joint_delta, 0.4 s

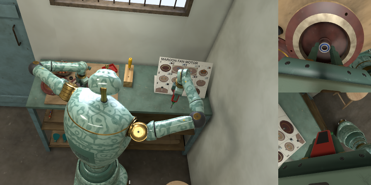R joints 132 54 -110 101 -108 115 -100, 479 -298 297, 1 0 -100, -96 -28 -1, 42. L joints 52 85 -61 131 104 -95 60, 337 368 75, 0 0 -100, -26 -97 0, 34. Torso joints 294. Base. Camera -551 -440 1547, 58 23 -79, 49 -86 11

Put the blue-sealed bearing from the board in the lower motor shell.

R501499500499500501499490 L492502495501487514495466 B500500500
